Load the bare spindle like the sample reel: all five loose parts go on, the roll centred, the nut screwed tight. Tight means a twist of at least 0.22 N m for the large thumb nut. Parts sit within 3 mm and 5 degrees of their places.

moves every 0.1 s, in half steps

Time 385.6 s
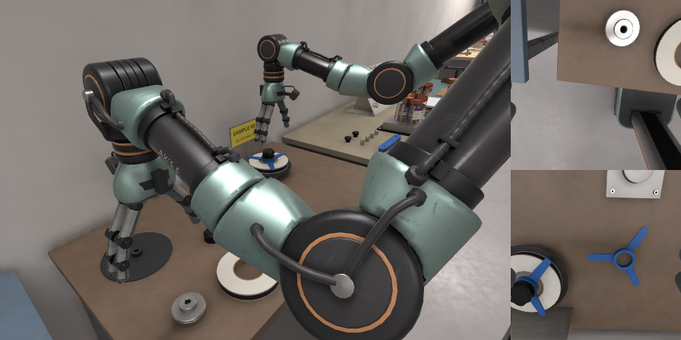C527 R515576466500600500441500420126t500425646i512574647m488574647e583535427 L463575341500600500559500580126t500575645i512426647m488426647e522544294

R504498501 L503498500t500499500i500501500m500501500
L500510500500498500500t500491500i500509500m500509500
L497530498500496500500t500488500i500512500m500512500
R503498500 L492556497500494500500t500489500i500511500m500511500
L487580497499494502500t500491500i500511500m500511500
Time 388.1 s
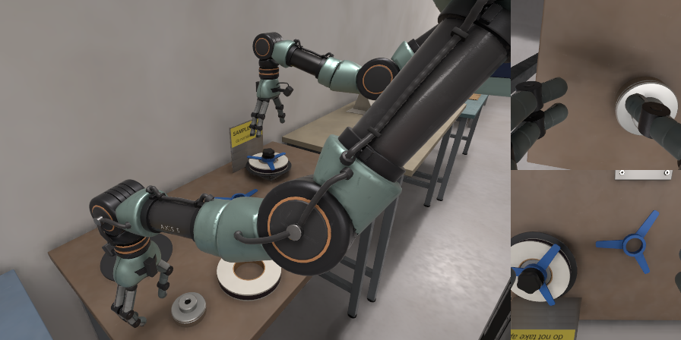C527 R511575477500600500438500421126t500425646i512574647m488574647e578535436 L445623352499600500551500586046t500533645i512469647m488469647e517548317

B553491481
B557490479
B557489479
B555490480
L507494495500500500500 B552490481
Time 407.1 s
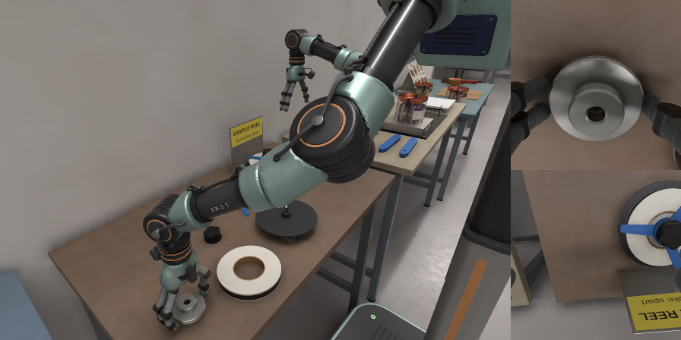C527 R541576542500600500430500429126t500425646i512574647m488574647e603535495 L462637358500600500560500580072t500545646i512456647m488456647e530537345

L504500498t500496500i500505500m500506500
Lt500488498i500508499m500509499
Lt500483498i500512499m500513499
hold
Lt500479497i500517498m500518498
hold
Li500517498
Lt500478497
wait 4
L504494501
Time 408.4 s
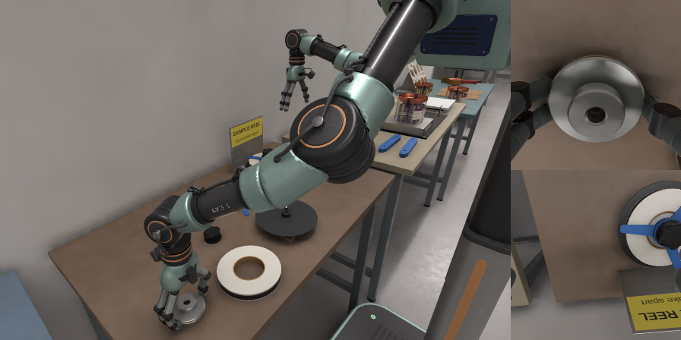C527 R541576542500600500430500429126t500425646i512574647m488574647e603535495 L462637358500600500560500580066t500543646i512460647m488460647e530538345

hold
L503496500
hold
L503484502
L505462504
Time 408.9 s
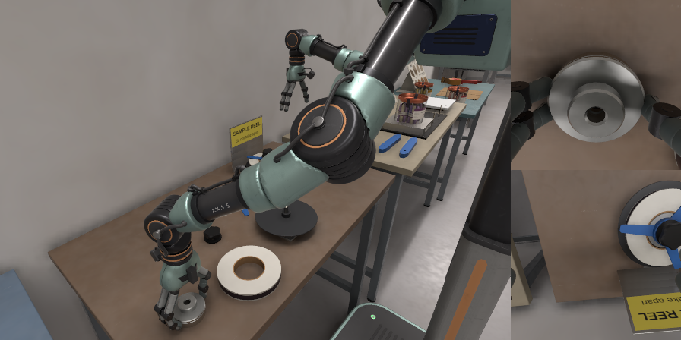C527 R541576542500600500430500429126t500425646i512574647m488574647e603535495 L462636358500600500560500580066t500543646i512460647m488460647e530537344

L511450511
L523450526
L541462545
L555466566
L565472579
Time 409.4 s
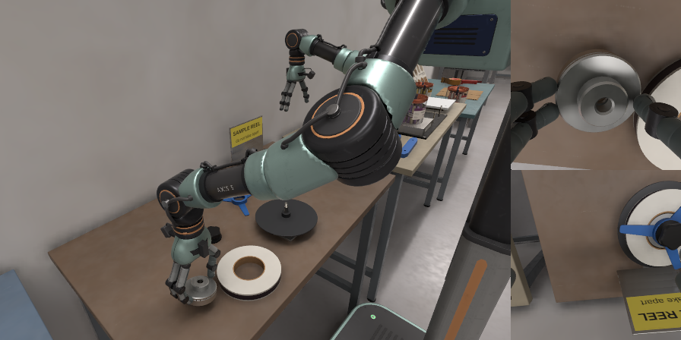C527 R541576542500600500430500429126t500425646i512574647m488574647e603535495 L469626367500600500560500580045t500530644i512468646m488469646e533532335

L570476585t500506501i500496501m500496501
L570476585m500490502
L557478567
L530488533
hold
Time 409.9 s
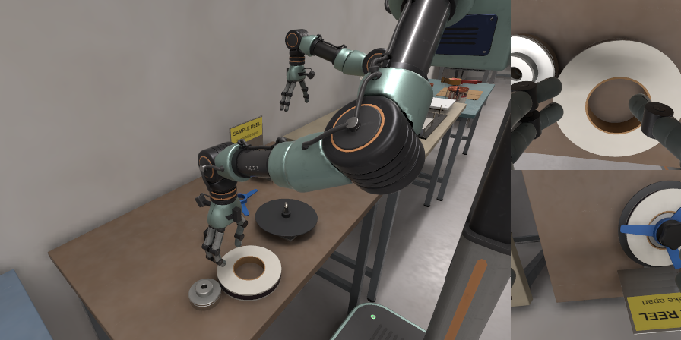C527 R541576543500600500430500429126t500425646i512574647m488574647e603535495 L483621384500600500560501580054t500536645i512465647m488465647e539535334

Lt500501500
L503498500500500500500t500502500i500499500m500498500
L498498493500490500500t500510500i500490500m500490500
L491500485500474500500t500518500i500483500m500482500
L481502472500464500500i500484500
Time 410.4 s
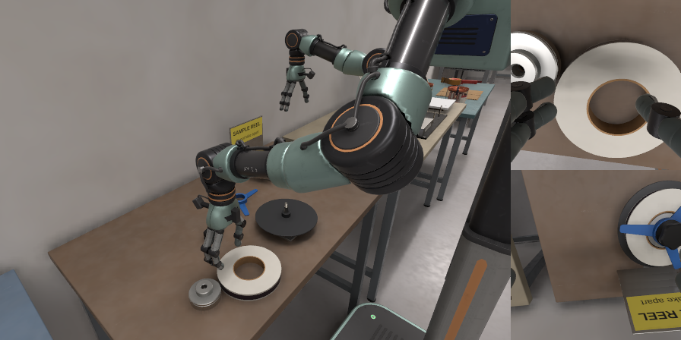C527 R541576542500600500430500429126t500425646i512574647m488574647e603535495 L482622383500600500553500585070t500544646i512457647m488457647e538535334

L473504463500460500500
L466506456502460501500
L466506453502460501500t500501500
L469504458500460500500
L476502466500462500500
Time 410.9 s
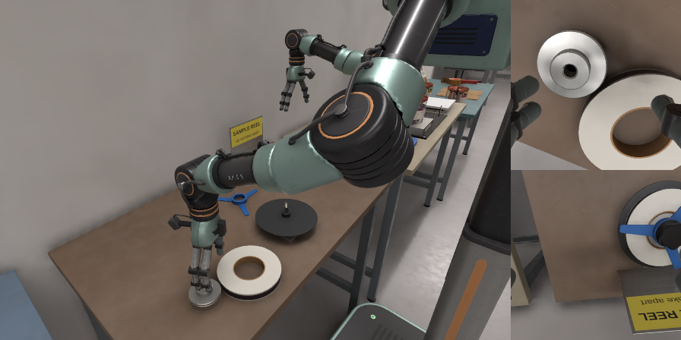C527 R541576542500600500430500429126t500425646i512574647m488574647e603535495 L474624373500600500520500598090t500554645i512447647m488447647e535531333

L481502472499462502500
L486502479499462502500
L493500489500472500500
L499498494500486500500
hold
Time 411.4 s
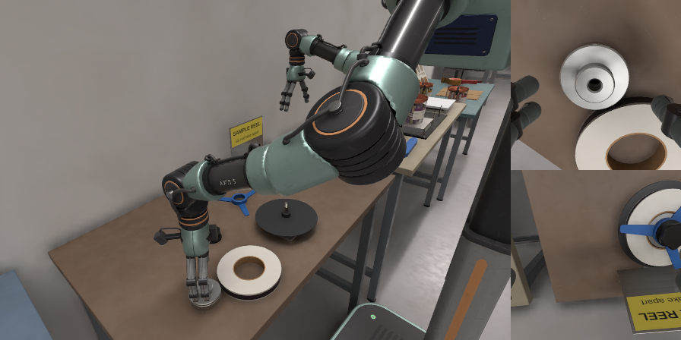C527 R541576542500600500430500429126t500425646i512574647m488574647e603535495 L470625368501600500494500600090t500554645i512447647m488447647e533531334

hold
L503512500t500497500i500501500m500501500
L502528497
L501542498t500491500i500506500m500506500
L501546498t500499500i500501500m500501500
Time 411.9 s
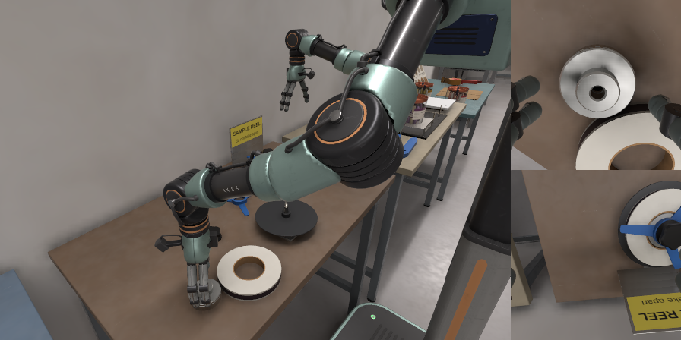C527 R541576542500600500430500429126t500425646i512574647m488574647e603535495 L470630368500600500494500600085t500551645i512449647m488448647e534535337

L503540500500500503500t500493500i500506500m500506500
L503528500t500501500i500503500m500503500
L503514500t500493500i500511500m500511500
L503504500t500492500i500511500m500511500
Lt500491500i500510500m500510500
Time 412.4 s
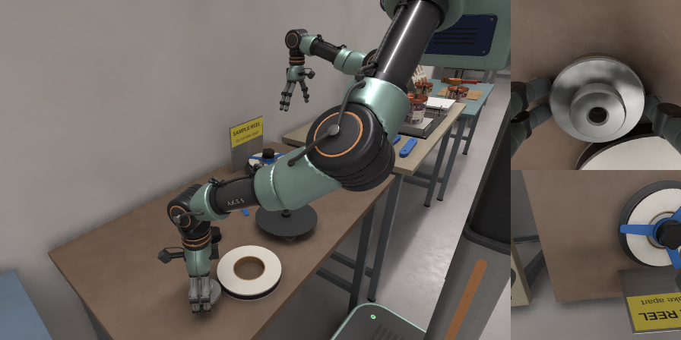C527 R541576542500600500430500429126t500425646i512574647m488574647e603535495 L470637368499600500494500600069t500545646i512458647m488458647e535539342

Lt500505500i500499500m500500499
Lt500496499i500505499m500505499
Lt500487499i500511499m500510499
Lt500480497i500516497m500516498
Li500515498
Lt500478496i500518497m500518497
Lt500479497
L503494500500502500500
L503474502500508500500
L506452505500514500500
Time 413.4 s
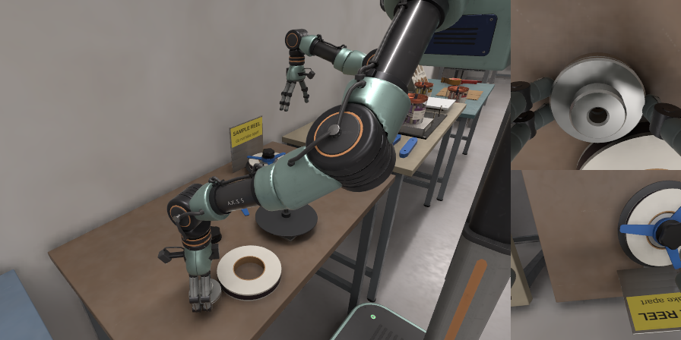C527 R541576542500600500430500429126t500425646i512574647m488574647e603535495 L470636368500600500496500600066t500544645i512461646m488461646e535539341

L516436518500518500500
L531430535500520500500
L550442557500520500500
L562460574500520500500
L569472584500520500500
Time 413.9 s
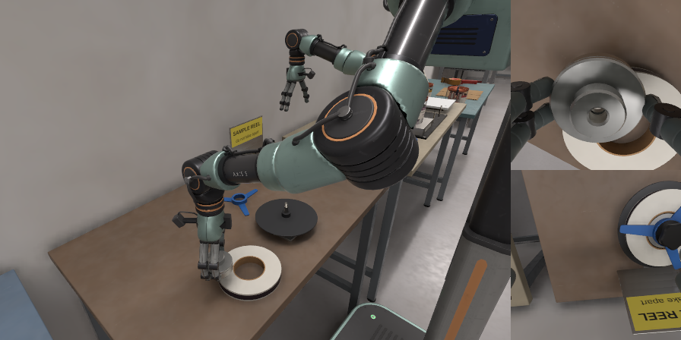C527 R541576542500600500430500429126t500425646i512574647m488574647e603535495 L478622378499600500513500599066t500544645i512461646m488461646e537532333

L569474587501520498500
L570476585501518498500
L570476583500518500500
L570476583500520500500
L569476584500520500500
